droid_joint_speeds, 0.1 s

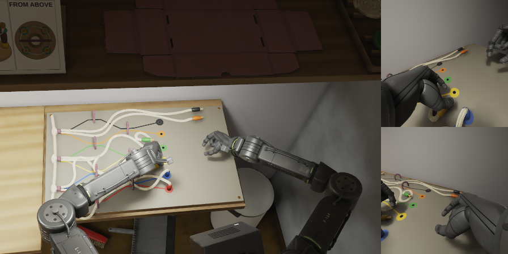R joints 87 60 -100 105 63 -33 78, 581 -187 62, 7 56 -82, 99 -13 0, 13, tips 12 21 104, 13 57 105, 5 37 62, -8 34 55, -18 33 50. L joints 81 27 -92 93 55 -48 79, 583 -30 46, -6 -42 -91, -99 14 0, 13, tips 12 -22 104, 13 -57 105, 5 -36 62, -8 -34 56, -18 -33 50. Torso joints 688. Base. Camera -134 275 1385, 50 -27 -82, -28 -95 14

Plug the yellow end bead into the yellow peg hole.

[-0.04, -0.36, 0.12, 0.16, -0.46, -0.36, 0.65, 0.84, 0.000, 0.000, 0.000, 0.000, 0.000, 0.000, 0.000, 0.000, 0.000, 0.000, 0.000, 0.000, 0.000, 0.000, 0.000, 0.03, 0.54, 0.04, 0.14, 0.56, 0.39, -0.43, 0.85, 0.000, 0.000, 0.000, 0.000, 0.000, 0.000, 0.000, 0.000, 0.000, 0.000, 0.000, 0.000, 0.000, 0.000, 0.000, 0.010, 0.000, 0.000, 0.00]
